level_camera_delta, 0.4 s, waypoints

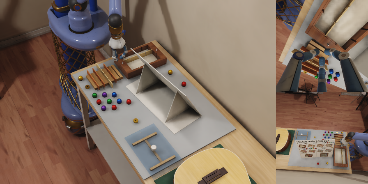R -116 1326 1497, 1 100 0, 61 -1 -79, 17, tips 0 -16 147, 14 8 147, -14 8 146. Base. Camera 1441, 0 73 68, 100 0 0

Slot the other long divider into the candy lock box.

R446495457501552500499t500500500i500500500m500500500 B500500500
